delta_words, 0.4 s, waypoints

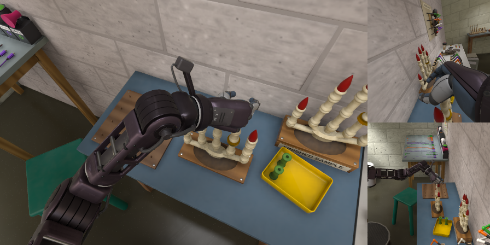R 91 385 281, 37 57 73, 89 -1 -45, 18, tips 13 18 104, 13 60 105, 6 37 62, -8 34 55, -18 33 50. Base. Camera 672, -7 86 51, 100 8 0

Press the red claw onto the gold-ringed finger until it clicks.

R right 2 down 17 away 4 tipaway 0 open 1t500500500i500500500m500500500r500500499l500500500 B500500500
